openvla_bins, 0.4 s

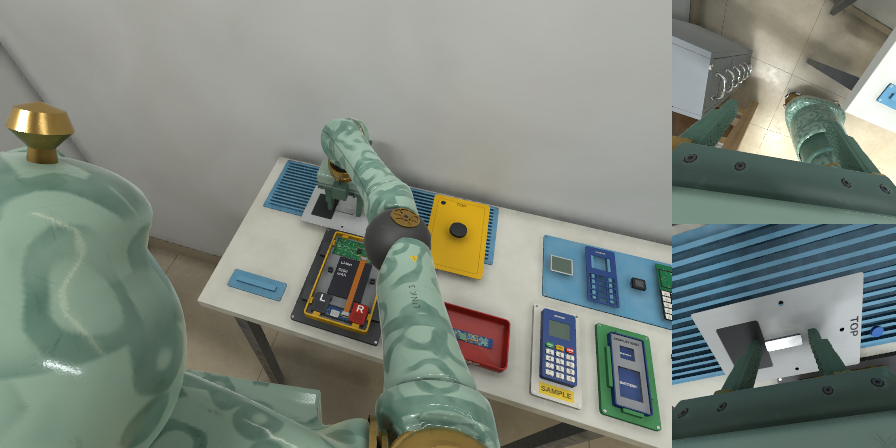R 21 -39 924, 2 59 81, 95 24 -20, 58. L -431 50 735, 1 59 81, 99 11 -9, 110. Base. Camera 751, -1 -58 -81

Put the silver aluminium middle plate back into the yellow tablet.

128 128 128 128 128 128 76 128 128 128 128 128 128 255 128 128 128
